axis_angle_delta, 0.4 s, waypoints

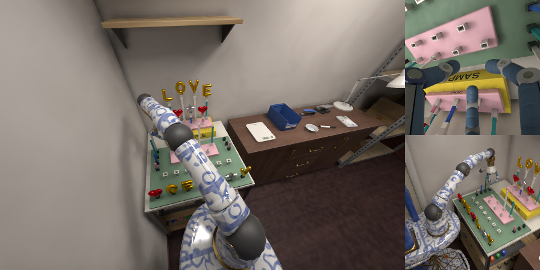R 633 193 226, -2 -26 -97, 76 62 -18, 40, tips 0 -28 147, 25 14 147, -24 14 147. Base. Head -14 45. Camera 19 131 813, 68 -17 -71, -24 -97 0

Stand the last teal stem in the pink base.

position: 0.1 5.8 1.5; rotation: 0.46 -0.22 -0.86 25.6; gripper: 4.0; thumb: 0.0 0.1 0.0; index: 0.1 0.0 0.0; middle: 0.0 0.0 0.0
base: 0.0 0.0 0.0
